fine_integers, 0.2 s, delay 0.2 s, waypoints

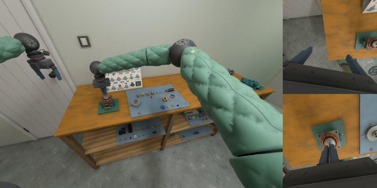R 703 339 1000, 0 0 -100, 32 -95 0, 8. L 657 652 1148, 0 0 -100, 0 -100 0, 110. Camera 149 16 1461, 78 5 -63, 7 -100 1
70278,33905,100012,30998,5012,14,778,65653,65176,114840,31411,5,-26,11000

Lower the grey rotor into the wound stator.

70276,33909,99212,31049,4994,-11,0,65638,65217,114824,31426,-4,-11,11000
